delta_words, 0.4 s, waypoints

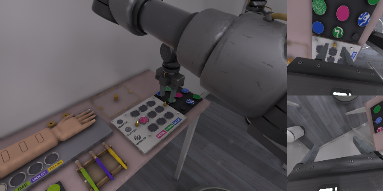R 472 292 784, 0 100 0, -89 0 -45, 110. L 112 459 565, 0 100 -1, 70 -1 -72, 43. Base. Camera 521, 1 63 78, 100 -2 0

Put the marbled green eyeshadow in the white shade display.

R right 0 L right 28 down 15 away 28 tipaway 0 B500500500
